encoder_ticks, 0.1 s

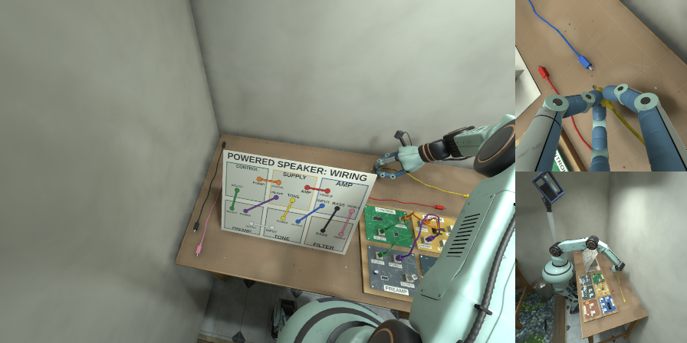R joints 26 62 69 39 66 24, 572 -132 63, 6 58 -81, 31 -78 -54, 5, tips 0 -6 144, 12 4 146, -12 4 146. Torso joints 316. Base. Camera 37 223 754, 53 11 -84, 20 -98 0
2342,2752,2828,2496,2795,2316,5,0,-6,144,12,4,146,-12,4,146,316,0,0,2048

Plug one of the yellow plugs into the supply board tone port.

2303,2667,2916,2525,2698,2129,0,0,1,140,-9,-4,133,9,-3,133,316,0,0,2048
